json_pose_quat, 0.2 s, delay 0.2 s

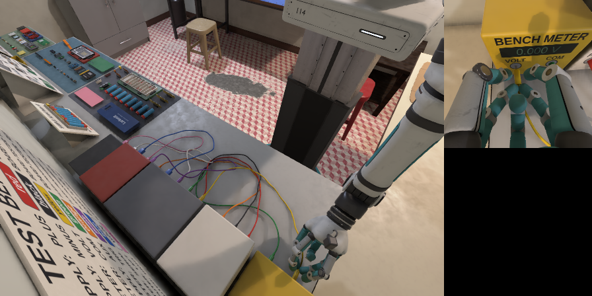R 550 328 51, 81 3 -59, -46 -61 -65, 23, tips 0 -29 147, 27 -9 146, 6 7 147, 12 -17 93, -7 -2 146. Base. Camera 733 250 669, -40 -45 -80, -72 70 -3
{"arm": {"position": [0.550, 0.328, 0.051], "rotation": [0.212, -0.803, 0.390, -0.399], "gripper": 0.023, "thumb": [0.000, -0.029, 0.147], "index": [0.027, -0.009, 0.146], "middle": [0.006, 0.007, 0.147], "ring": [0.012, -0.017, 0.093], "little": [-0.007, -0.002, 0.146]}, "base": [0.000, 0.000, 0.000]}

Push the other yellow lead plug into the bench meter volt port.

{"arm": {"position": [0.554, 0.328, 0.050], "rotation": [0.225, -0.814, 0.366, -0.392], "gripper": 0.021, "middle": [0.003, 0.005, 0.145], "little": [-0.001, -0.002, 0.143]}}
